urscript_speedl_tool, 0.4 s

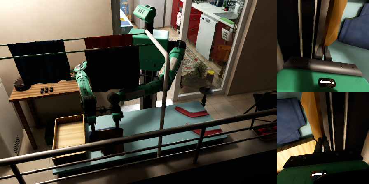R -274 975 925, 10 92 -38, 24 -39 -89, 7. L -126 977 960, 11 92 -38, -24 39 89, 7. Base. Camera 2013, 0 58 82, 100 -1 0

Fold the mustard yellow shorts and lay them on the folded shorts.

speedl(in_tool([-0.021, -0.063, 0.035, 0.01, 0.00, 0.00]), a=5) # right
rq_move(242) # right
speedl(in_tool([0.021, 0.063, 0.032, -0.04, -0.01, 0.00]), a=5) # left
rq_move(242) # left
set_base([0.000, 0.000, 0.000])
